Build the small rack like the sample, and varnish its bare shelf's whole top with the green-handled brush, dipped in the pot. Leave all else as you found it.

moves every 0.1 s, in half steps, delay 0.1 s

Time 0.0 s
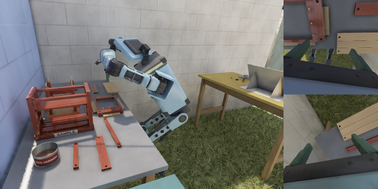C522 R427592691501600500512499401110e493550727 L429605594500600501487499599110e456563523

hold
E510498
E535493
E569487
E600481
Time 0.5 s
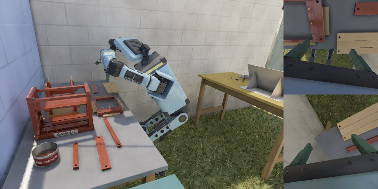C522 R427592691501600500512499401110e493550727 L429605594500600501487499599110e456563523

E616478
E613479
E592483
E558489
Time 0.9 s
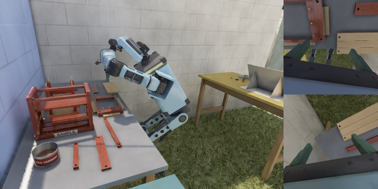C522 R427592691501600500512499401110e493550727 L429605594500600501487499599110e456563523

hold
hold
hold
hold
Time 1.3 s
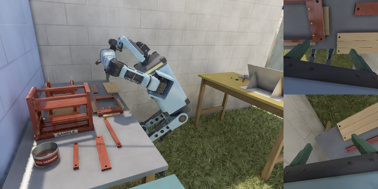C522 R427592691501600500512499401110e493550727 L429605594500600501487499599110e456563523

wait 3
R500492500e502492500 L500492500e496506501
R502482500e504480499 L500480500e492510503
R502470500e504468497 L500470500e493502505
R500458500e504460497 L502460500500500502500e495492505
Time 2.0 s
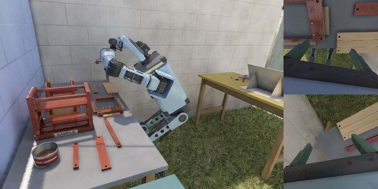C522 R427590691500600500512499401110e493548727 L429603594500600501487499599110e455564523

R500448500500500502500e505452495 L500448500e497484508
R500448500e505450495 L500446500e499478510
R500452500e503450494 L500452500e501474508
R500452500e503452494 L500454500e501470508
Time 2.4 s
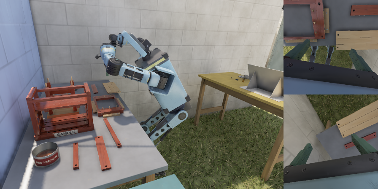C522 R427579691500600499512499401110e494538726 L430592594499600501487499599110e455561525

R500458500e503454496 L500458500e503470506
R500458500e504454497 L500456500e503470506
R500456500e505452495 L500454500e503468506
R500458500e504454497 L500458500e503468504
